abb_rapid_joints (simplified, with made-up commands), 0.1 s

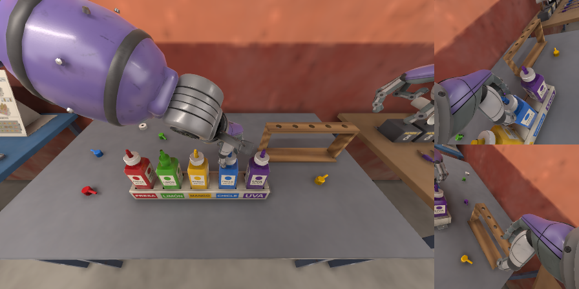R joints 138 83 -90 88 106 -75 -24, 489 -441 288, 0 -1 -100, 87 49 -1, 46, tips 15 16 124, 24 77 125, 6 77 125, -10 40 66. L joints 148 23 -118 126 64 -53 86, 434 -31 184, -1 0 -100, -87 49 1, 43, tips 15 -18 125, 24 -75 125, 6 -75 126, -10 -41 66. Torso joints 405. Base. Head 0 45. Camera 177 1 487, 71 0 -71, 0 -100 0
T_ROB_R: MoveAbsJ [137.8,83.3,-90.2,87.8,106.4,-75.5,-23.9], v10, fine, tool0;
T_ROB_R: g_MoveTo 45.9;
T_ROB_R: Set_thumb [14.5,16.1,123.9];
T_ROB_R: Set_index [23.5,77.0,125.3];
T_ROB_R: Set_middle [6.0,77.1,125.2];
T_ROB_R: Set_ring [-9.9,40.4,65.7];
T_ROB_L: MoveAbsJ [148.4,23.5,-117.7,126.2,63.7,-52.6,85.7], v10, fine, tool0;
T_ROB_L: g_MoveTo 42.6;
T_ROB_L: Set_thumb [14.6,-17.7,124.5];
T_ROB_L: Set_index [24.0,-75.4,125.2];
T_ROB_L: Set_middle [5.9,-75.3,125.6];
T_ROB_L: Set_ring [-9.9,-40.7,65.5];
Set_torso [404.5];
Set_base [0.0,0.0,0.0];
Set_head [0.0,45.0];

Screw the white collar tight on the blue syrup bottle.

T_ROB_R: MoveAbsJ [137.9,83.2,-90.1,87.8,106.4,-75.6,-23.9], v10, fine, tool0;
T_ROB_R: Set_thumb [14.1,15.8,123.9];
T_ROB_R: Set_ring [-9.9,40.2,65.5];
T_ROB_L: MoveAbsJ [148.1,14.4,-114.3,124.2,68.5,-71.9,113.1], v400, fine, tool0;
T_ROB_L: g_MoveTo 42.8;
T_ROB_L: Set_thumb [14.5,-17.9,124.5];
T_ROB_L: Set_index [23.9,-75.1,125.2];
T_ROB_L: Set_middle [5.9,-75.0,125.6];
T_ROB_L: Set_ring [-9.9,-40.8,65.1];
Set_torso [403.6];
Set_base [-0.2,0.1,0.0];
